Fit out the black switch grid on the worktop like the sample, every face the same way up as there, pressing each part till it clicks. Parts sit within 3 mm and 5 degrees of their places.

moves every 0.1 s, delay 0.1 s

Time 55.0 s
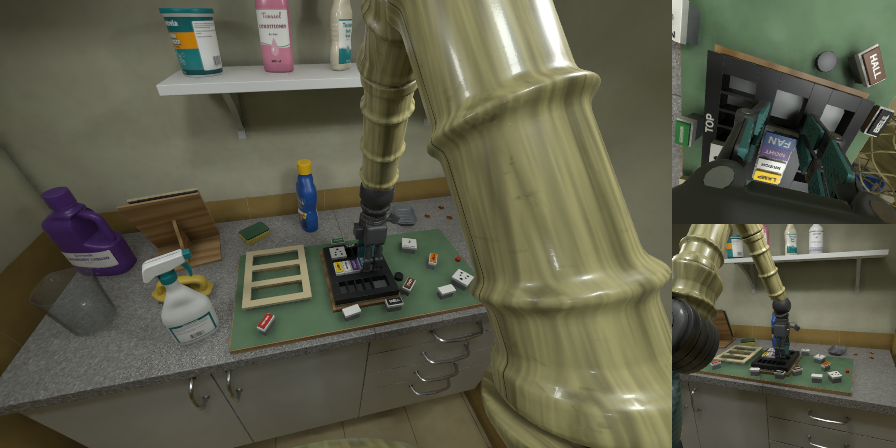C538 R526645392499600500519500402054e519485329 E485538

hold
R499497500
R500486500
R500475500
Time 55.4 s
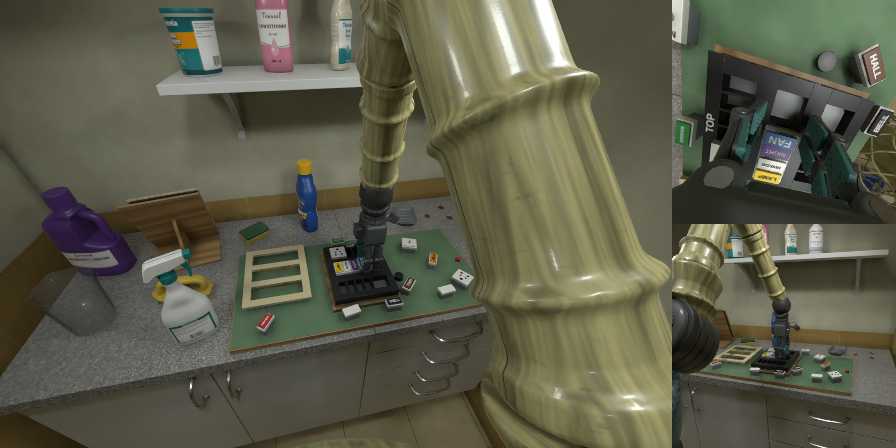C538 R526644392500600500519500402054e518485329 E485538

R500472499
R499477499
R500487500
hold
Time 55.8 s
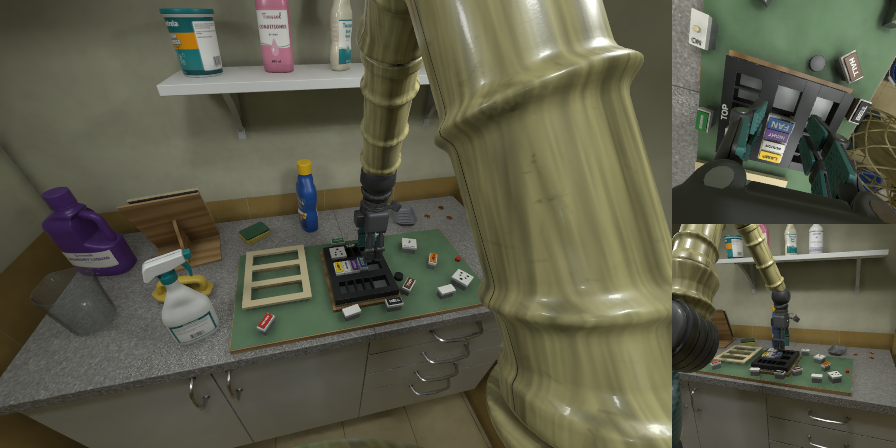C538 R526633392500600500519500402054e518479322 E485538

R500500500
hold
R499500500500497500460
R498502500501482500460
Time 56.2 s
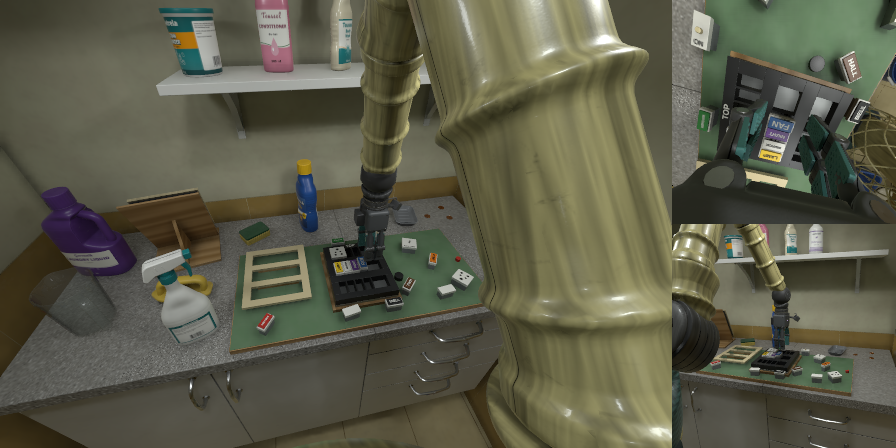C538 R526633392500600500520500402054e517479321 E485538

R497504499501467500460
R496504499500460500467
R496504499500458500500
R495504499501458501500
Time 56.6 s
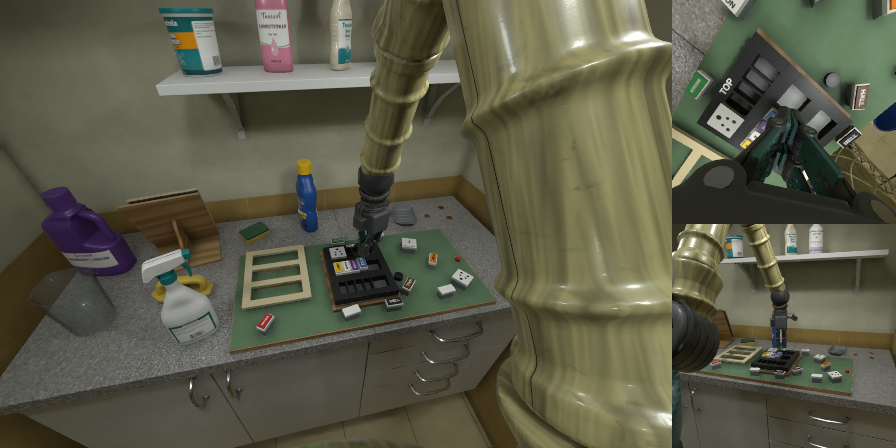C538 R524635392500600500564500423000e525478323 E485538

R495504499500459501500
R496504499500459500500
R496505499501459500500
R496505499501459501500e531504510
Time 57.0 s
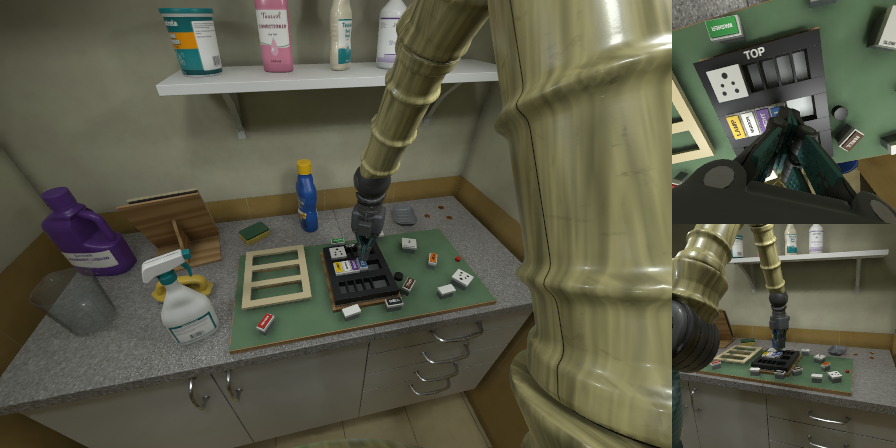C538 R522637392500600500597500475000e537478326 E485538

R497504499500462501500e530506510
R499503500500476500500e518504506
R499501500
hold
